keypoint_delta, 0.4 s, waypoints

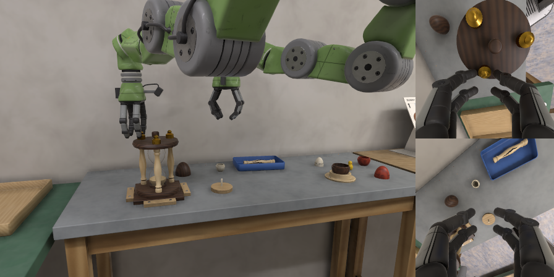R 63 107 947, -1 100 -1, 95 0 -31, 32, tips 19 -24 146, 18 24 146, -18 24 146, -18 -23 146. L -223 143 817, 0 100 0, 1 0 -100, 28, tips 18 22 147, 18 -22 146, -18 -20 146, -18 20 146. Base. Camera 334, 0 20 98, 100 1 0

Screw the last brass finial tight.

R500500500496500501505500498t500499500i500500500m500499500r500500500 L505504487527501522474501478t500495500i500506501m500503501r500497501 B500500500
